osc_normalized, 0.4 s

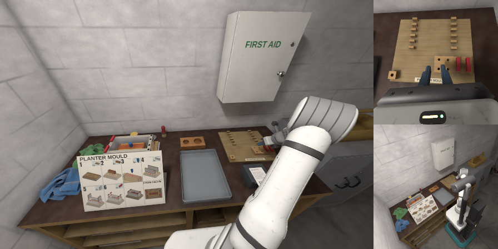R 550 -396 126, 56 5 -83, 9 -100 -1, 24. Base. Head -5 36. Camera 11 142 704, 81 -7 -59, -9 -100 0

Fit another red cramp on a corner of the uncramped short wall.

[-0.014, -0.400, -0.027, 0.003, 0.004, -0.148, 0.56, 0.000, 0.000, 0.000, 0.000, 0.000]
